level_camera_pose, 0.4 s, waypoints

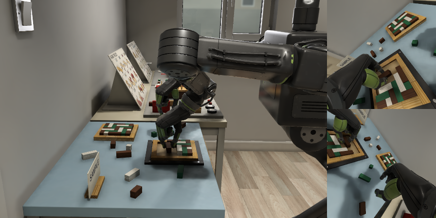R 18 344 1140, 0 100 0, -88 0 -47, 20, tips 15 23 124, 15 71 125, 7 44 74, -10 40 66, -22 39 59. L 18 386 913, 0 100 0, 100 0 3, 5, tips 17 -32 124, 16 -58 126, 7 -45 63, -10 -43 56, -22 -42 51. Base. Camera 419, 0 28 96, 100 -1 0
R504586535500600500412500453020t500500500i500500500m500500500r500500500l500500500 L505597478500600500600500503005t500500500i500500500m500500500r500500500l500500500 B500500500

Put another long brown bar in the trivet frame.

Rr500500499 L504598479500600500600500503000t502489497i502511496r500501500l501501500
